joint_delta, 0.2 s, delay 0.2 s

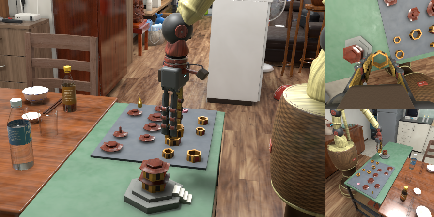R joints -25 12 33 98 -1 37 39, 500 219 171, 0 -1 -100, -23 -97 1, 51. Torso joints 227. Base. Camera 337 1301 649, 17 -92 -37, -98 -19 2

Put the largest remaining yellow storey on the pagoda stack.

R432575472409508542706492 B500500500
